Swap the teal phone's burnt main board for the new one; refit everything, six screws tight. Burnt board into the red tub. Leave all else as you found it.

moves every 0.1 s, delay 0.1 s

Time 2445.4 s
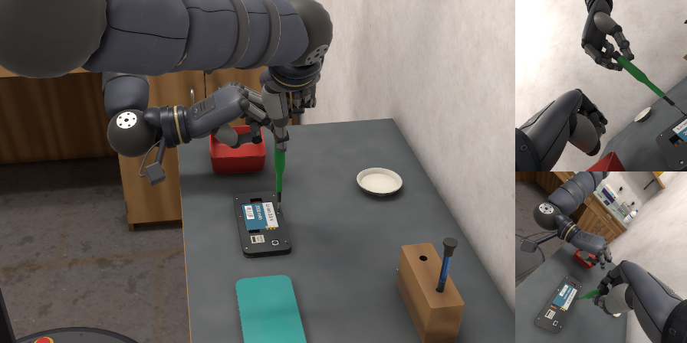C534 R511618446508600501497500600001t516537624i516562625m507545563r490543556l478542551e463542366 L510632476585549519449586506000t521456581i517452624m506456574r490460566l477462560e440596539

R499503499501510500500
R499503499
hold
hold
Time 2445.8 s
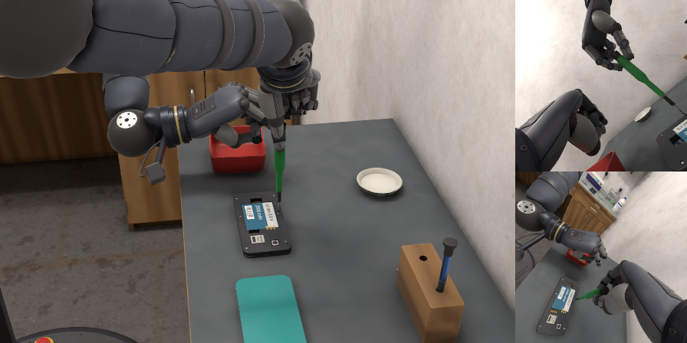C534 R511618446508600501506499600001t516537624i516562625m507545563r490543556l478542551e462542364 L511632476585549519449586506000t521456581i517452624m506456574r490460566l477462560e440596539

R499503499499507501500
R499503499499514501500e500493497
R498504499499522500500e495498494
R498504500500527500500e490508493
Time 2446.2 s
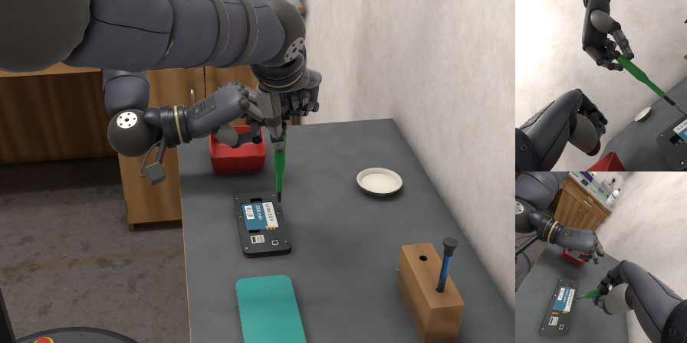C534 R511618446508600498524500597001t516537624i516562625m507545563r490543556l478542551e461540363 L511632476585549519449586506000t521456581i517452624m506456574r490460566l477462560e440595539

R497504500500530501500e487516494
R498504500500532501500
R499504500500532500500
R500503500500532500500t502518493
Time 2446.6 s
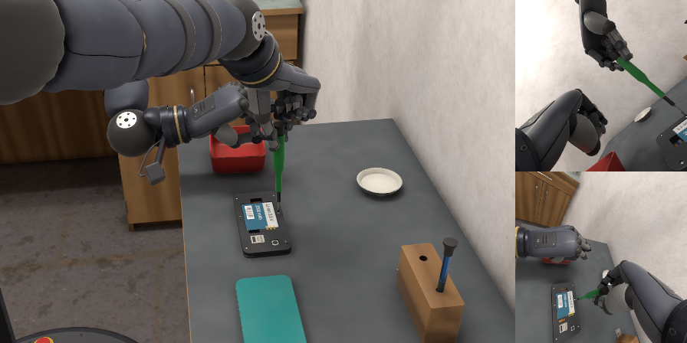C534 R510618447506600496559499580001t516537624i516562625m507545563r490543556l478542551e457546361 L510632476585549519449586506000t521456581i517452624m506456574r490460566l477462560e440596540

R500503500500527500500
R499503500500520500500
R499503500499511500500
R500503499499505500500
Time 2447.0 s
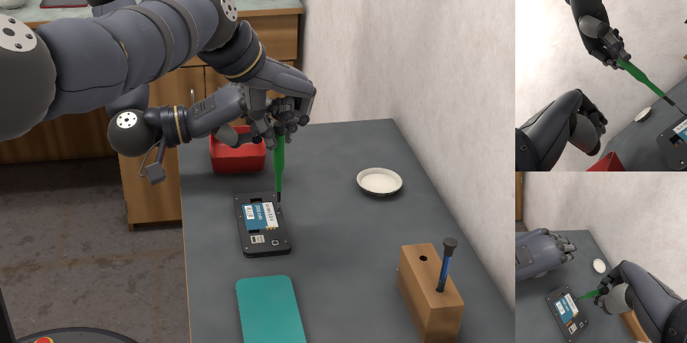C534 R510618447505600495583499556001t516537624i516562625m507545563r490543556l478542551e453555363 L511632476585549519449586506000t521456581i517452624m506456574r490460566l477462560e440596540

hold
hold
R499503500500506500500
R499503500500514500500
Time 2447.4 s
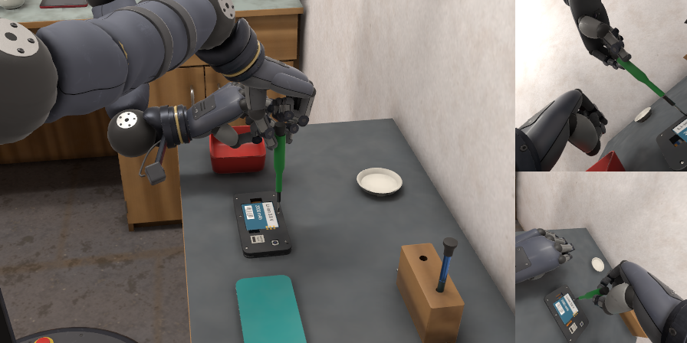C534 R510618446505600494585499553001t516537624i516562625m507545563r490543556l478542551e453555364 L511632476585549519449586506000t521456581i517452624m506456574r490460566l477462560e440596540

R499503500500522501500e501514512
R499503501500528501500
R499503501499532501500
R499503501499533500500
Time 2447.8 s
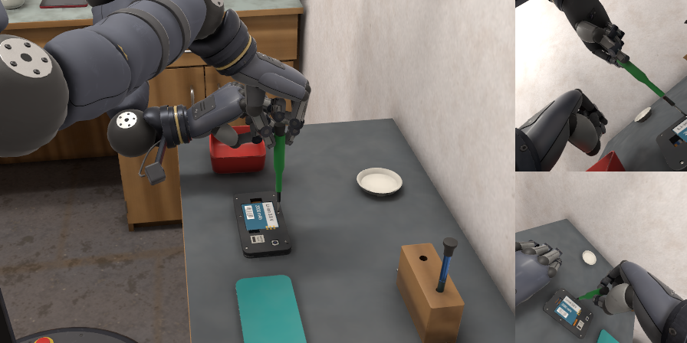C534 R510618447502600493599499516001t516537624i516562625m507545563r490543556l478542551e454563371 L511632476585549519449586506000t521456581i517452624m506456574r490460566l477462560e440596539

R499503500499532500500e506518527
R499503500500531500500
R500503500500526501500
R500503500499519501500
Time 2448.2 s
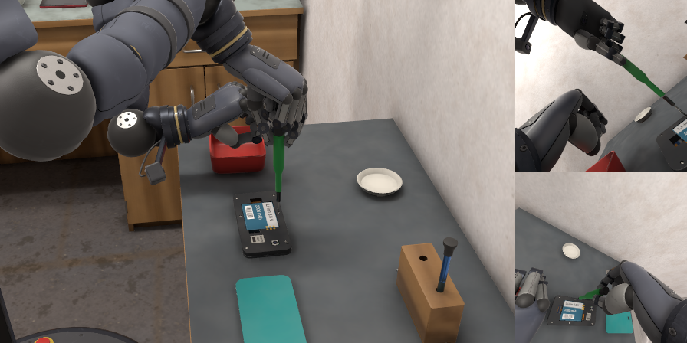C534 R510618447499600493597499476001t516537624i516562625m507545563r490543556l478542551e456569379 L511632476585549519449586506000t521456581i517452624m506456574r490460566l477462560e440595539

R499503500499510500500
hold
hold
R499501499
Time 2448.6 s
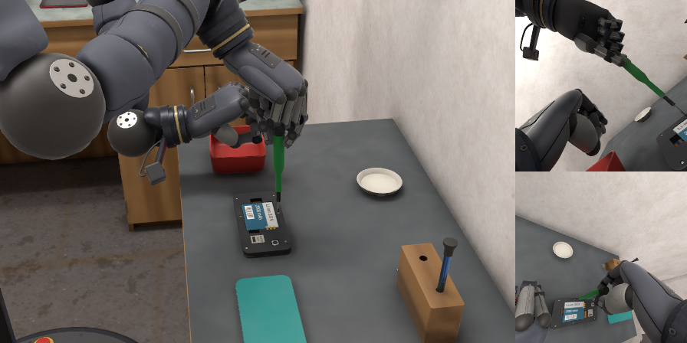C534 R510618447499600493593499464001t516537624i516562625m507545563r490543556l478542551e456572384 L511632476585549519449586506000t521456581i517452624m506456574r490460566l477462560e440595539

R500500500t501518493
R500498500
R500496500500499501500
R500496500500489500500
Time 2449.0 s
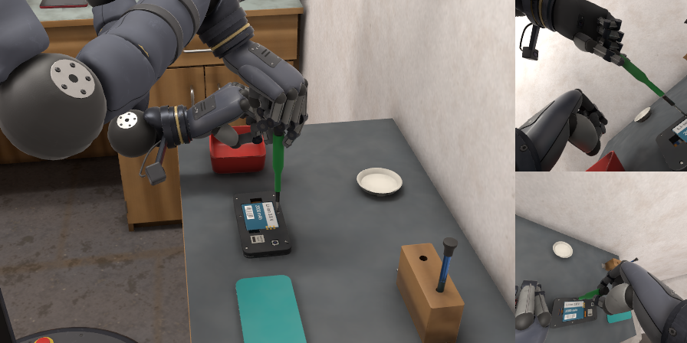C534 R509617447498600493594500465001t516537624i516562625m507545563r490543556l478542551e457571384 L511632476585549519449586506000t521456581i517452624m506456574r490460566l477462560e440596539

R500498500500476499500e498486477
R500500498500461500500
R500500498501450501500
R499500498501445500500e492464459
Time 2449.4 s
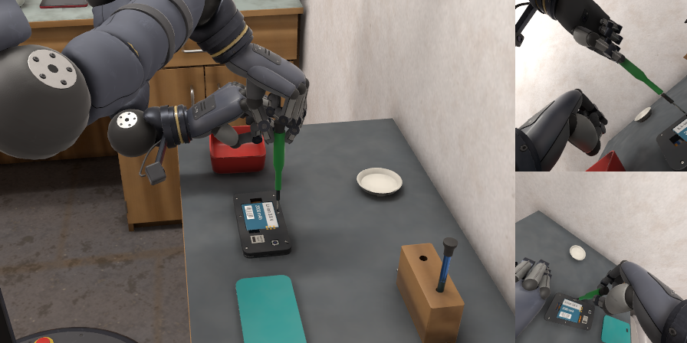C534 R510617447501600492599500517001t516537624i516562625m507545563r490543556l478542551e454563371 L511632476585549519449586506000t521456581i517452624m506456574r490460566l477462560e440596540

R499500498501445500500
R500499499501452500500
R502499500501460500500e511464489
R502500500501464500500
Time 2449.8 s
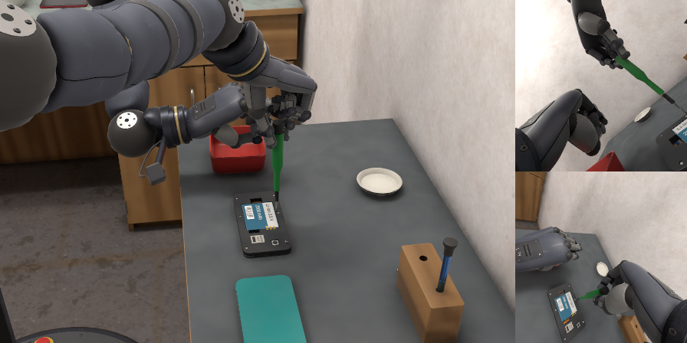C534 R509617446506600495569500573001t515537624i516562625m507545563r490543556l478542551e454551362 L511632476585549519449586506000t521456581i517452624m506456574r490460566l477462560e440596540

R502499498501466501500
R502499498501469501500
R502499499500470500500
R501500501500468500500e506509510
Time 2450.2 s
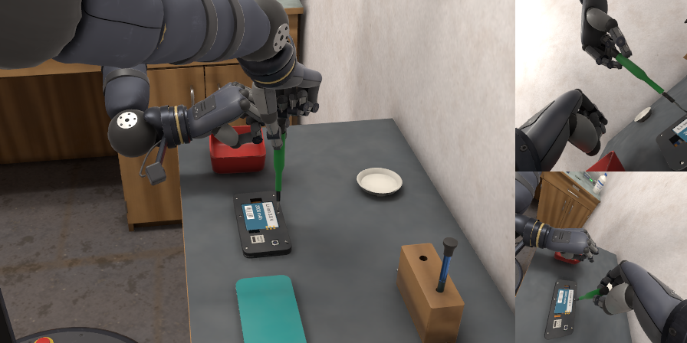C534 R510617446507600498527500596001t515537624i516562625m507545563r490543556l478542551e461539362 L511632476585549519449586506000t521456581i517452624m506456574r490460566l477462560e440595539

R501499501500462500500
R500500501501457500500
R501499501501452500500
R501500501500447500500
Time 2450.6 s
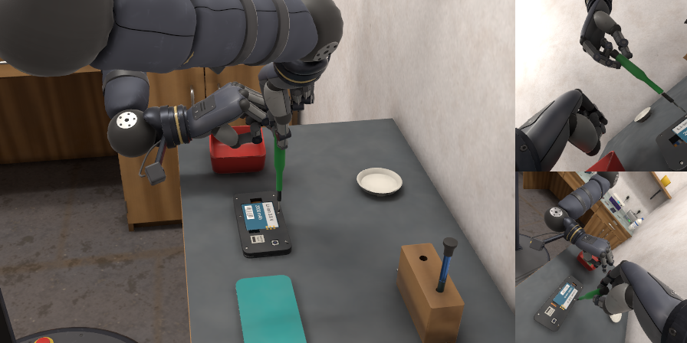C534 R511617446507600503470499595001t515537624i516562625m507545563r490543556l478542551e465543368 L511632476585549519449586506000t521456581i517452624m506456574r490460566l477462560e440595539

R502500502500444500500
R502500502500444500500e528496551
R501500502499444500500
R501499501499443499500
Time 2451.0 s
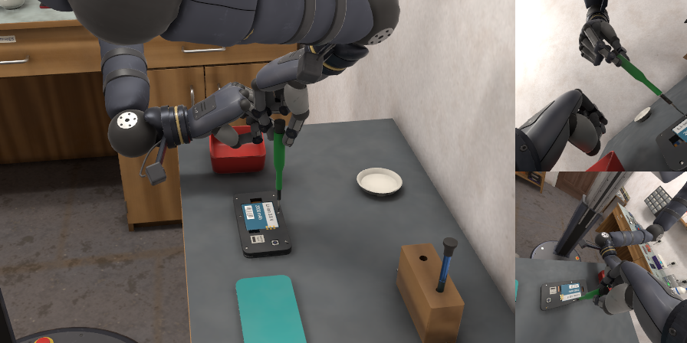C534 R511617447501600508406498534001t515537624i516562625m507545563r490543556l478542551e478544392 L511632476585549519449586506000t521456581i517452624m506456574r490460566l477462560e440595539

R500499501499450499500e514492540
R500500500498462500500
R501501499498476500500
hold
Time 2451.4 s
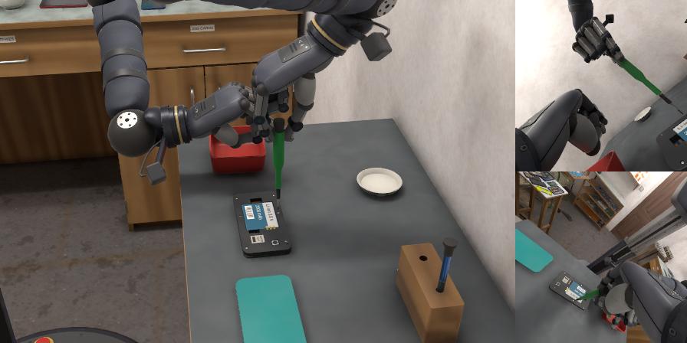C534 R511617448497600507402498480001t515537624i516562625m507545563r490543556l478542551e482542403 L511632476585549519449586506000t521456581i517452624m506456574r490460566l477462560e440595539

R501501499
R500501500500500499500
hold
hold
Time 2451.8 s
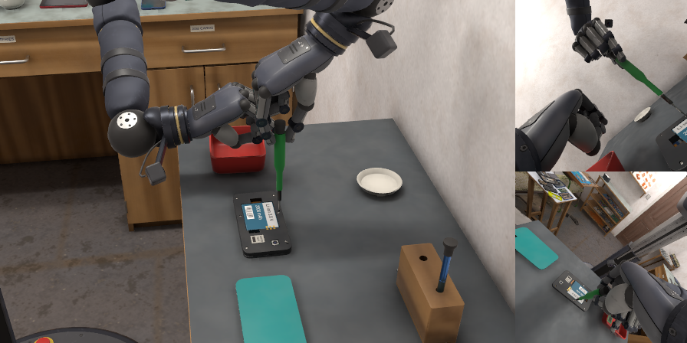C534 R511617447497600507403499476001t515537624i516562625m507545563r490543556l478542551e482542405 L511632476585549519449586506000t521456581i517452624m506456574r490460566l477462560e440595539

R500500500
hold
R499500500
hold
hold
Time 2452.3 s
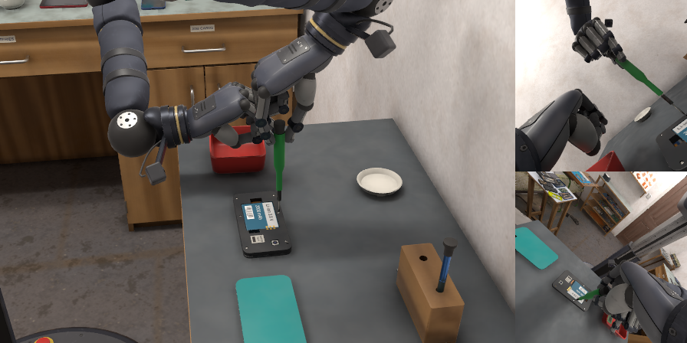C534 R511617447498600507403499476001t515537624i516562625m507545563r490543556l478542551e482542405 L511632476585549519449586506000t521456581i517452624m506456574r490460566l477462560e440595539

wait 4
R499502500
R499503500
hold
hold
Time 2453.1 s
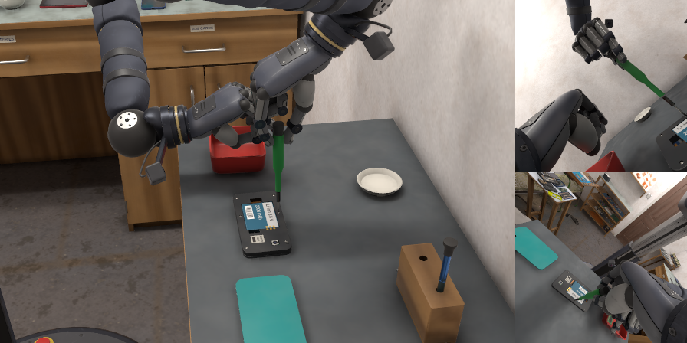C534 R511618447497600507403499476001t515537624i516562625m507545563r490543556l478542551e482543405 L511632476585549519449586506000t521456581i517452624m506456574r490460566l477462560e440595539

R500499500
R500497500
hold
hold
R500500500
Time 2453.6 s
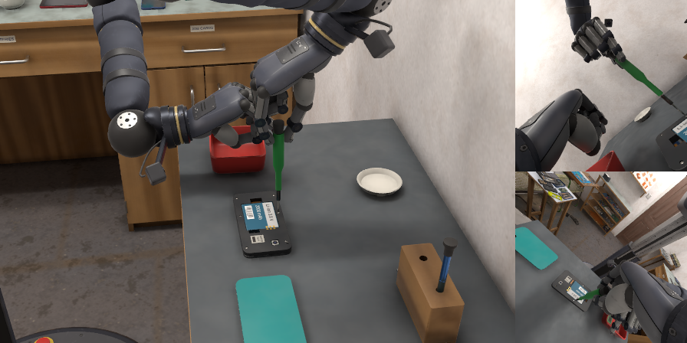C534 R511617447498600507403499476001t515537624i516562625m507545563r490543556l478542551e482542405 L511632476585549519449586506000t521456581i517452624m506456574r490460566l477462560e440595539

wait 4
R500500500
hold
hold
R500501500
R500502500
R500502500
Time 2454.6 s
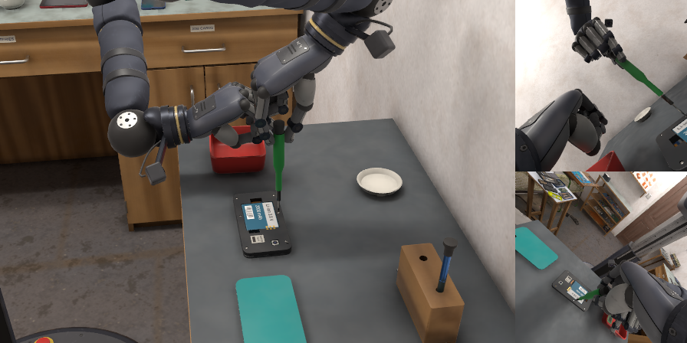C534 R511617447498600507403499476001t515537624i516562625m507545563r490543556l478542551e482543405 L511632476585549519449586506000t521456581i517452624m506456574r490460566l477462560e440595539

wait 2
R500501500
R500502500
hold
R500502500500501500500
R500502500500506500500
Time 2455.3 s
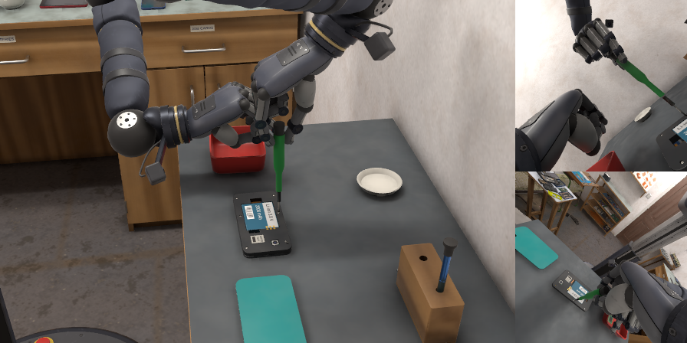C534 R511618447498600507403499476001t515537624i516562625m507545563r490543556l478542551e482543405 L511632476585549519449586506000t521456581i517452624m506456574r490460566l477462560e440595539

R500502500500513500500
R500502499500522500500
R500502498500529500500e495503480
R500502498500532500500
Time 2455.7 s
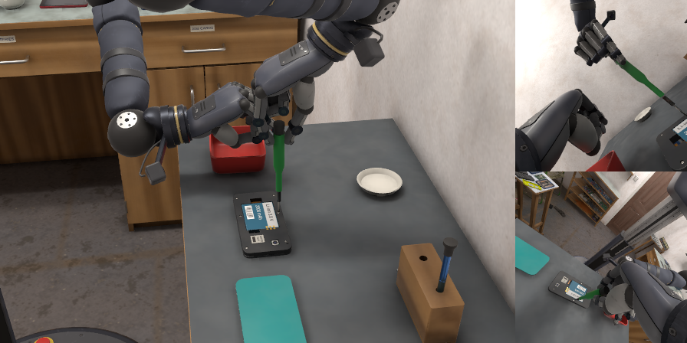C534 R511618448499600507400499500001t515537624i516562625m507545563r490543556l478542551e481544402 L511632476585549519449586506000t521456581i517452624m506456574r490460566l477462560e440595539

R501502498500532500500
R500502498501532500500
R500502499501531500500e488503471
R500502499500526500500
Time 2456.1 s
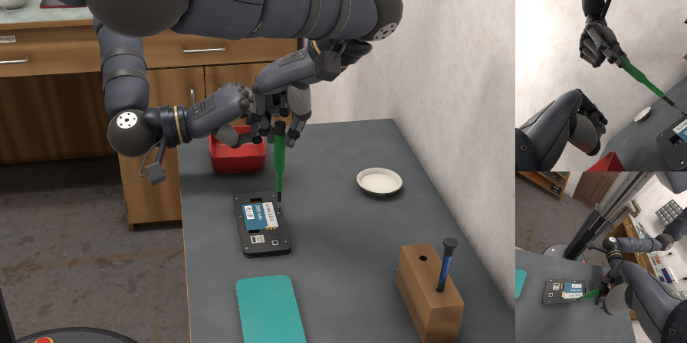C534 R511618447503600507410499544001t515537624i516562625m507545563r490543556l478542551e477546391 L511632476585549519449586506000t521456581i517452624m506456574r490460566l477462560e440595539

R500502499500519500500
R499502499500511500500
hold
hold
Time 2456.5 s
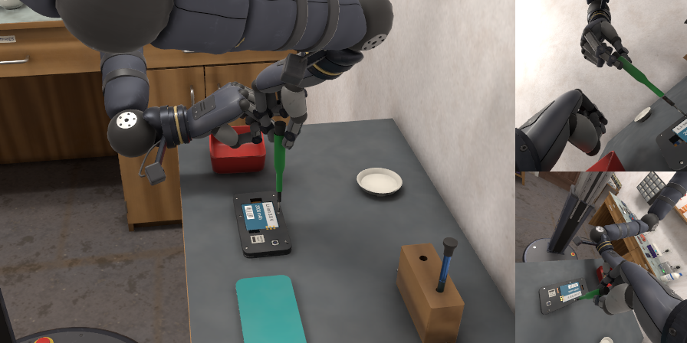C534 R511618447504600506423499564001t515537624i516562625m507545563r490543556l478542551e474546384 L511632476585549519449586506000t521456581i517452624m506456574r490460566l477462560e440595539

hold
R500502499500507500500
R500502499500514500500
R500502499500522500500
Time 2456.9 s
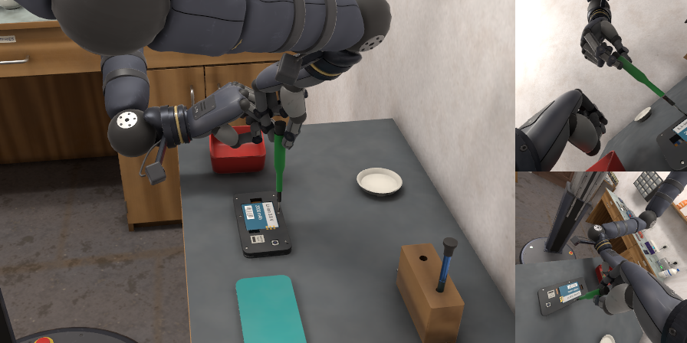C534 R511618447505600506430499571001t515537624i516562625m507545563r490543556l478542551e472546381 L511632476585549519449586506000t521456581i517452624m506456574r490460566l477462560e440595539

R500502498500528500500e486499476
R499502498500532500500
R499502498500532500500
R499502499501532500500
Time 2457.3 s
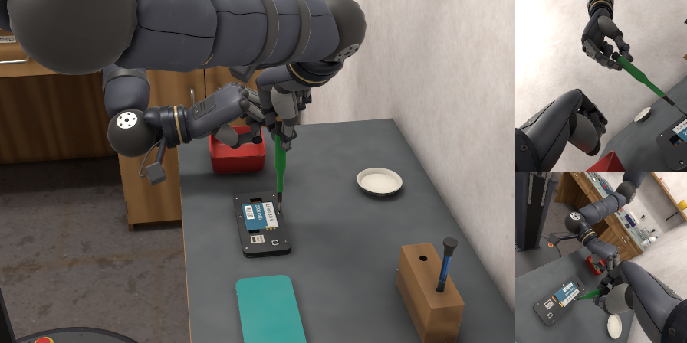C534 R511618447506600503461499592001t515537624i516562625m507545563r490543556l478542551e468546374 L511632476585549519449586506000t521456581i517452624m506456574r490460566l477462560e440595539

R499502499501531500500e487493480
R499502500500526500500
R499502500500519500500
R499502500500510500500
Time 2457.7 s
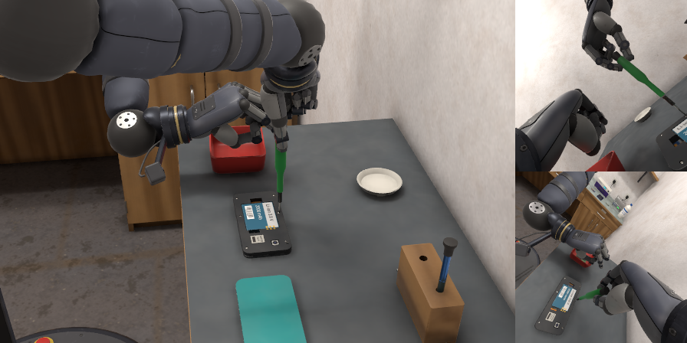C534 R511618446507600501500499600001t515537624i516562625m507545563r490543556l478542551e463543366 L510632476585549519449586506000t521456581i517452624m506456574r490460566l477462560e440595539

hold
R500502499500501500500
hold
Rt504518493i503482493
R500501499
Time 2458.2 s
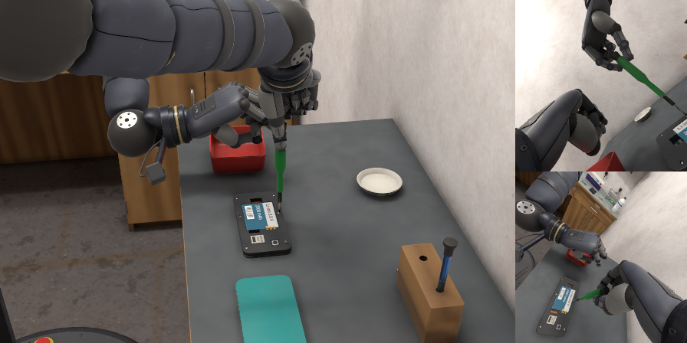C534 R511618447508600501506499600001t515537624i516562625m507545563r490543556l478542551e461543365 L511632476585549519449586506000t521456581i517452624m506456574r490460566l477462560e440595539

R500499499
R500497499
R500496500500498500500
R500496500500490500500
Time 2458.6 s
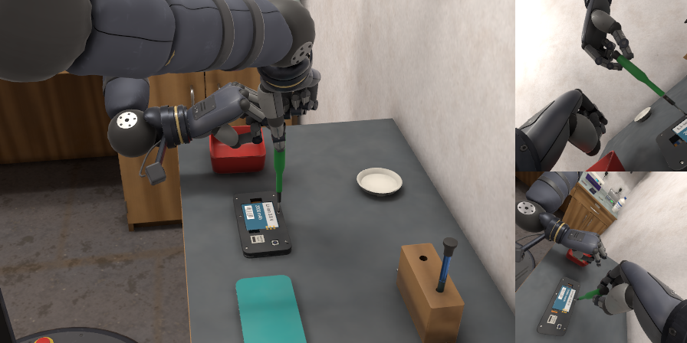C534 R511617446507600501506499600001t516537624i516561625m507545563r490543556l478542551e461542364 L511632476585549519449586506000t521456581i517452624m506456574r490460566l477462560e440595539

R500498500500479500500
R501500500500465500500
R502500501500455500500
R502500502501450501500e526502539
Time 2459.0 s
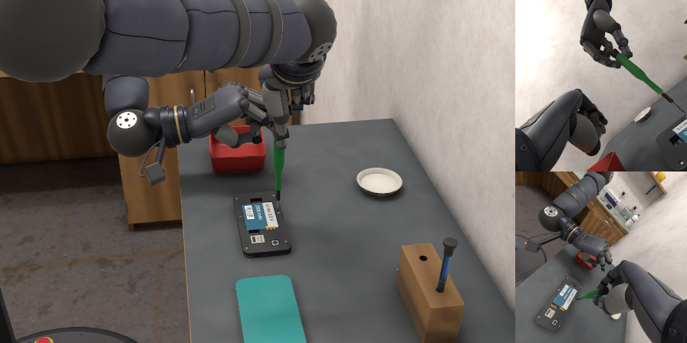C534 R511616446507600503476499597001t516537624i516561625m507545563r490543556l478542551e464545368 L510632476585549519449586506000t521456581i517452624m506456574r490460566l477462560e440595539

R501500502500449501500
R501499501500449500500
R501499501499449500500e523494548
R500500501499449500500
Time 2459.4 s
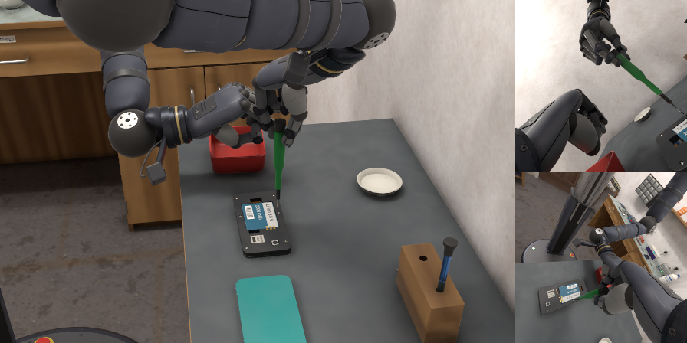C534 R511616447502600508412497547001t516537624i516561625m507545563r490543556l478542551e478545391 L511632476585549519449586506000t521456581i517452624m506456574r490460566l477462560e440595539

R501500501499451499500
R501500501499460499500
R501500501499471500500e507494524
R500501500499484500500
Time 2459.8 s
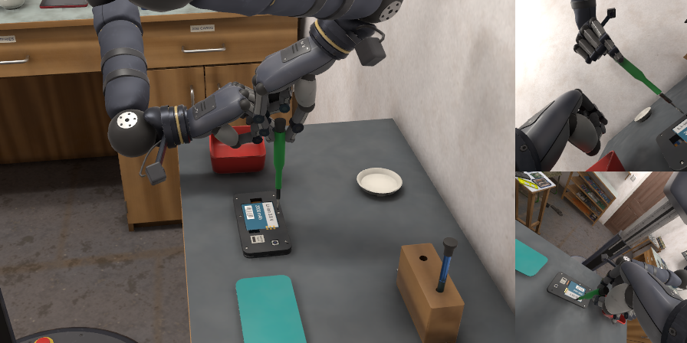C534 R511616448497600508401498490001t516537624i516561625m507545563r490543556l478542551e482543402 L511632476585549519449586506000t521456581i517452624m506456574r490460566l477462560e440596539

R500501499t501518493
R500501499
hold
hold
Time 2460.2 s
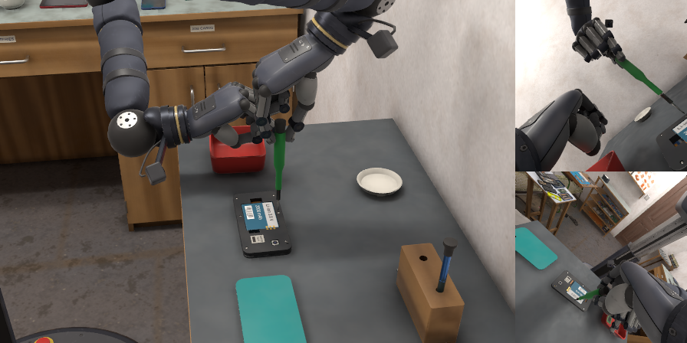C534 R511617447496600507403498476001t516537624i516561625m507545563r490543556l478542551e483542406 L511632476585549519449586506000t521456581i517452624m506456574r490460566l477462560e440595539

hold
R500501500
R501502500
hold
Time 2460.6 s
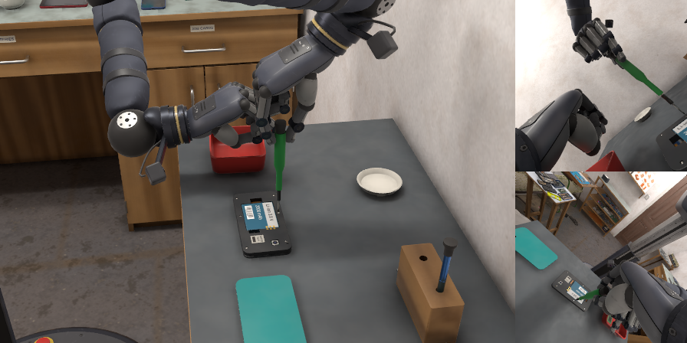C534 R511617447496600507403498476001t516537624i516561625m507545563r490543556l478542551e483542406 L511632476585549519449586506000t521456581i517452624m506456574r490460566l477462560e440595539

hold
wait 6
R499500501
hold
hold
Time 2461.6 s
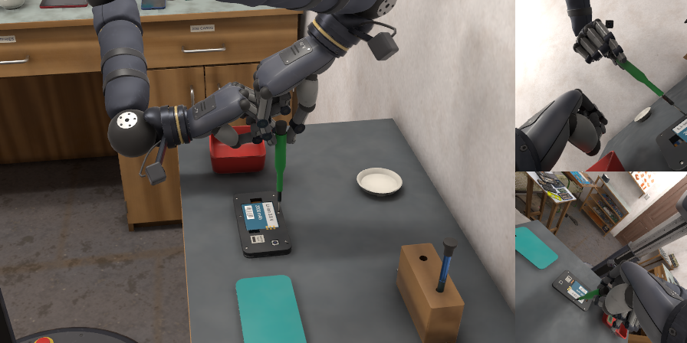C534 R511617448496600507403498476001t516537624i516561625m507545563r490543556l478542551e483543406 L511632476585549519449586506000t521456581i517452624m506456574r490460566l477462560e440595539

hold
R500501500
R500502500
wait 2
R500500500
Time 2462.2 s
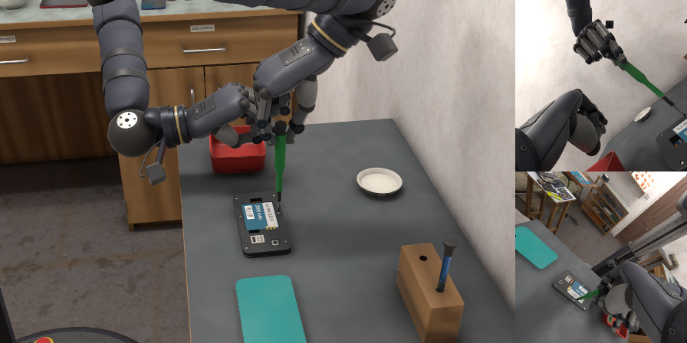C534 R511618448496600507403498476001t515537624i516561625m507545563r490543556l478542551e483543406 L511632476585549519449586506000t521456581i517452624m506456574r490460566l477462560e440595539

R500498500
hold
R500499499
hold
R500500500
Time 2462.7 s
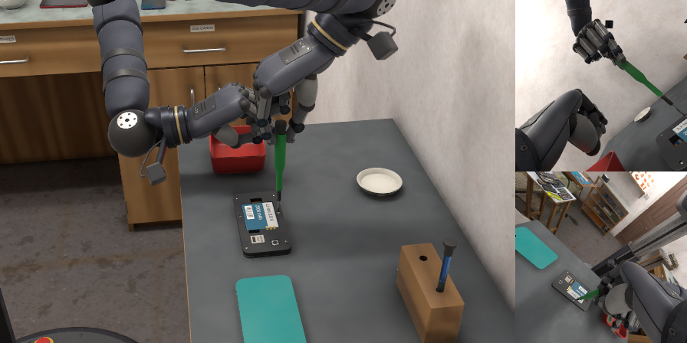C534 R511617447496600507403498476001t515537624i516561625m507545563r490543556l478542551e483543406 L511632476585549519449586506000t521456581i517452624m506456574r490460566l477462560e440595539

hold
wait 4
R500501500
R500502500
R500502500
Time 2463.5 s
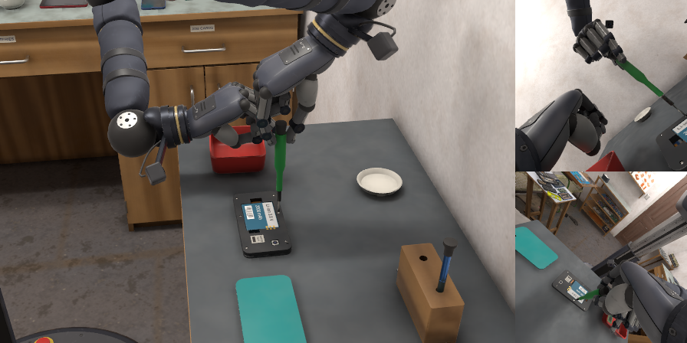C534 R511617448496600507403498476001t515537624i516561625m507545563r490543556l478542551e483543406 L511632476585549519449586506000t521456581i517452624m506456574r490460566l477462560e440595539

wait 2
R499502500
R499503500
hold
R500503500
R500504500500506500500
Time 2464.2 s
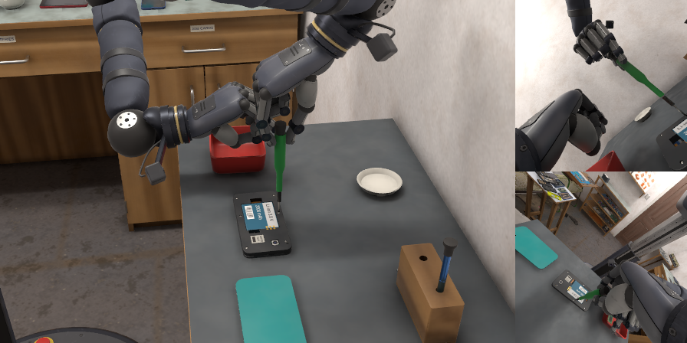C534 R511618448496600507403498476001t515537624i516561625m507545563r490543556l478542551e482543407 L511632476585549519449586506000t521456581i517452624m506456574r490460566l477462560e440595539

R500503499500513500500
R500503498500520500500
R500503498500526500500
R500503498500529500500e493504477
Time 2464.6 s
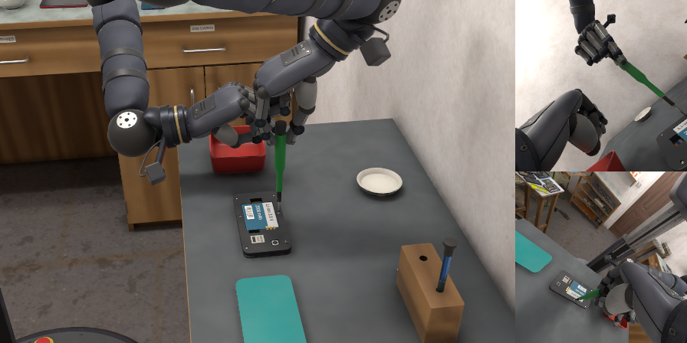C534 R511618448498600507400498493001t515537624i516561625m507545563r490543556l478542551e482544403 L511632476585549519449586506000t521456581i517452624m506456574r490460566l477462560e440595539

R500503498500529500500
R500503499501524500500
R499503499501517500500
R500503500500510500500
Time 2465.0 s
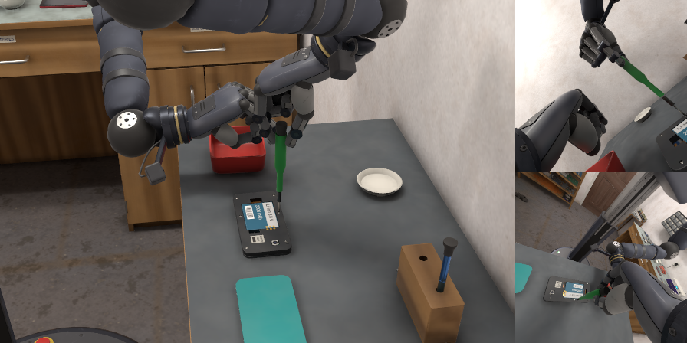C534 R512618447501600507405498532001t515537624i516561625m507545563r490543556l478542551e478546394 L511632476585549519449586506000t521456581i517452624m506456574r490460566l477462560e440595539

R500503500
hold
hold
R500503499500506500500e499499495
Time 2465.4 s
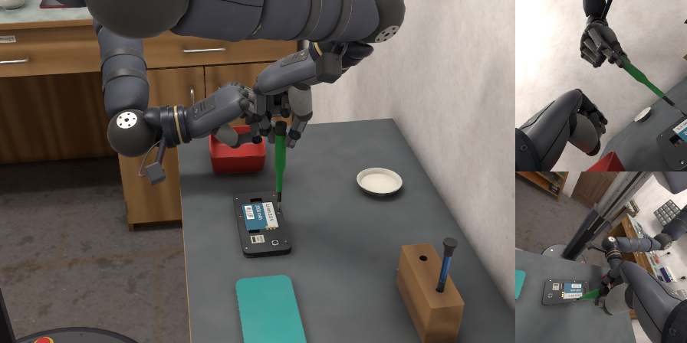C534 R511618447501600507408498540001t515537624i516561625m507545563r490543556l478542551e477546392 L511632476585549519449586506000t521456581i517452624m506456574r490460566l477462560e440595539

R499503499500513500500
R499503498500521500500
R499503498500526500500t504519493i503483494
R499503498500529500500e486502473
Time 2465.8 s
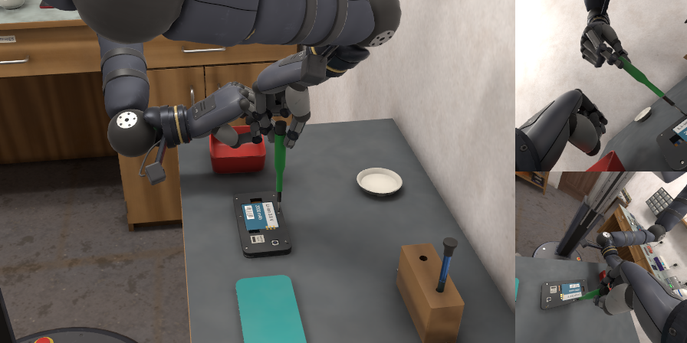C534 R511618447503600507417498555001t515537624i516561625m507545563r490543556l478542551e475546387 L511632476585549519449586506000t521456581i517452624m506456574r490460566l477462560e440596540

R499503499500529500500
R499503499500524500500
R500503499501517500500
R500503500501510500500
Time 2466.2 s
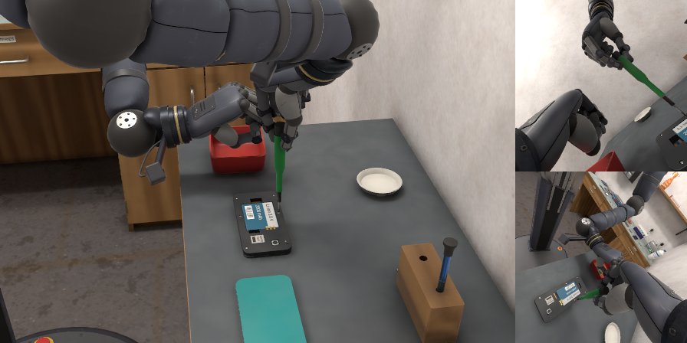C534 R511618446505600505447498585001t516537624i516561625m507545563r490543556l478542551e469547375 L510632476585549519449586506000t521456581i517452624m506456574r490460566l477462560e440596540

hold
hold
hold
R499503499499506500500
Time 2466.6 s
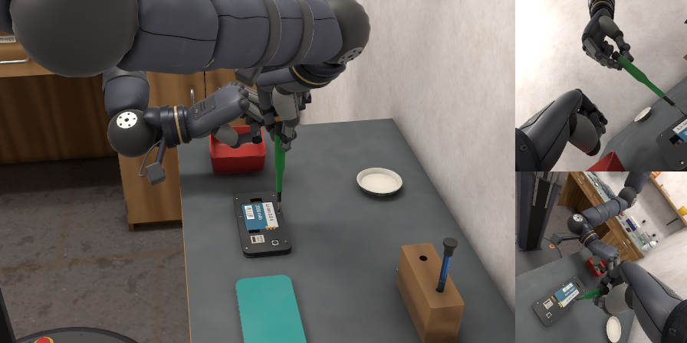C534 R511618447506600506452498588001t516537624i516561625m507545563r490543556l478542551e468547374 L511632476585549519449586506000t521456581i517452624m506456574r490460566l477462560e440596540

R499503499499513500500
R499504499500520500500e490497485
R499504499500526500500e488495482
R499503499500529500500e487493481
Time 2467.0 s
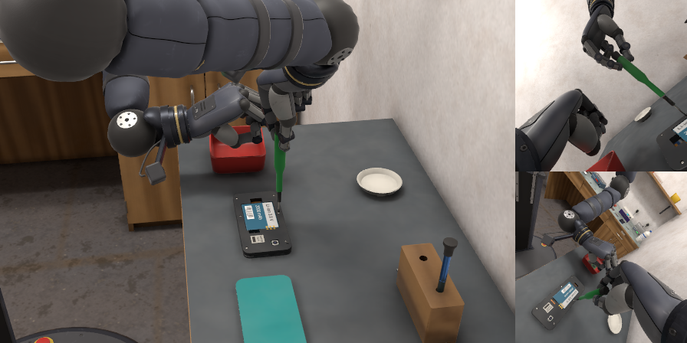C534 R511618447507600504467498595001t516537624i516561625m507545563r490543556l478542551e466546371 L511632476585549519449586506000t521456581i517452624m506456574r490460566l477462560e440596540

R499503499500529500500
R499503499500524500500
R499503500500517500500
R499504500500510500500
